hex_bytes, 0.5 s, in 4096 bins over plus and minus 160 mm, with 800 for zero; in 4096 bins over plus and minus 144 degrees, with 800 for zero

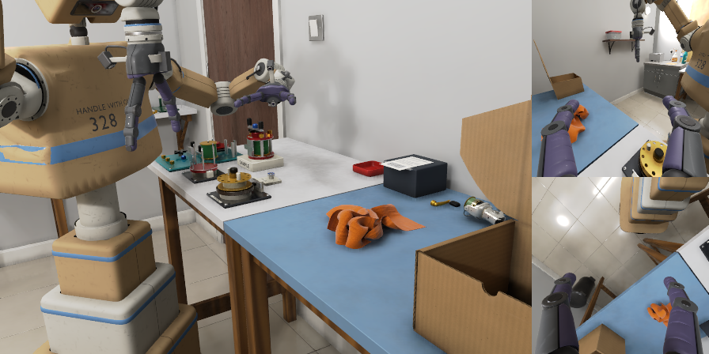R -197 153 804, 0 100 0, 31 0 95, 126, tips 0 -74 146, 0 74 147. L -11 169 1216, -20 8 -98, -98 2 20, 125, tips 0 72 146, 0 -70 147. Base. Camera 1236, -2 29 96, 100 5 0

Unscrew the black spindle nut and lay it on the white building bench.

8008008008008008000008008008008008008007368C585A7A7749A914BB8007768058008D9805800800800
